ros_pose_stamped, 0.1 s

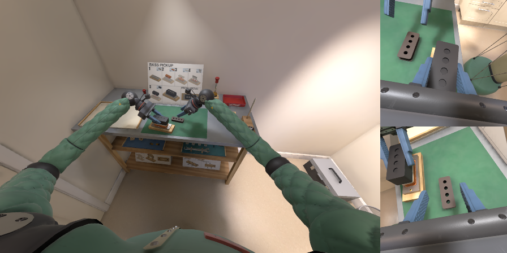R 775 143 82, 12 73 -67, 99 -17 0, 62. L 699 258 75, -13 -80 -59, -99 16 0, 42. Base. Camera 144 13 604, 70 8 -71, 11 -99 0
right_pose: {position: {x: 0.7753, y: 0.1425, z: 0.0822}, orientation: {x: -0.698, y: -0.590, z: -0.309, w: 0.263}}
right_gripper: {position: 0.0617}
left_pose: {position: {x: 0.6990, y: 0.2579, z: 0.0749}, orientation: {x: 0.576, y: -0.680, z: 0.293, w: 0.346}}
left_gripper: {position: 0.0424}
base: {forward: 0.0000, left: 0.0000, turn_left: 0.000}

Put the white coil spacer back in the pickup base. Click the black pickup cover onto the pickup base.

right_pose: {position: {x: 0.7756, y: 0.1427, z: 0.0820}, orientation: {x: -0.698, y: -0.590, z: -0.309, w: 0.263}}
left_pose: {position: {x: 0.6991, y: 0.2588, z: 0.0612}, orientation: {x: 0.576, y: -0.680, z: 0.294, w: 0.345}}
left_gripper: {position: 0.0329}
base: {forward: 0.0000, left: 0.0001, turn_left: 0.000}
